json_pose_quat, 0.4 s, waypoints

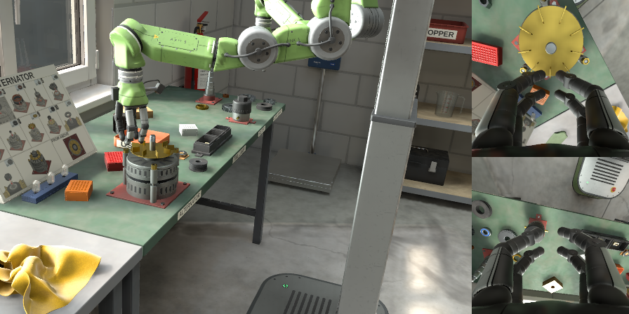R 397 -413 242, 0 0 -100, -24 97 0, 23, tips 18 -19 146, 18 20 147, -18 19 146, -18 -19 147. L 512 350 164, -1 -2 -100, -77 64 -1, 15, tips 19 15 146, 18 -16 146, -18 -16 146, -18 15 146. Base. Camera -118 1477 614, 27 -89 -36, -94 -32 8
{"right": {"position": [0.397, -0.413, 0.242], "rotation": [0.002, 0.119, -0.993, 0.001], "gripper": 0.023, "thumb": [0.018, -0.019, 0.146], "index": [0.018, 0.020, 0.147], "middle": [-0.018, 0.019, 0.146], "ring": [-0.018, -0.019, 0.147]}, "left": {"position": [0.512, 0.350, 0.164], "rotation": [0.011, 0.426, -0.905, 0.008], "gripper": 0.015, "thumb": [0.019, 0.015, 0.146], "index": [0.018, -0.016, 0.146], "middle": [-0.018, -0.016, 0.146], "ring": [-0.018, 0.015, 0.146]}, "base": [0.000, 0.000, 0.000]}

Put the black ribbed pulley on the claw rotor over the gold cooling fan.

{"right": {"position": [0.398, -0.413, 0.241], "rotation": [0.003, 0.115, -0.993, -0.001], "gripper": 0.024, "thumb": [0.018, -0.020, 0.146], "middle": [-0.018, 0.018, 0.146]}, "left": {"position": [0.512, 0.350, 0.169], "rotation": [-0.001, 0.426, -0.905, 0.000], "middle": [-0.018, -0.015, 0.146]}, "base": [-0.001, 0.000, 0.000]}
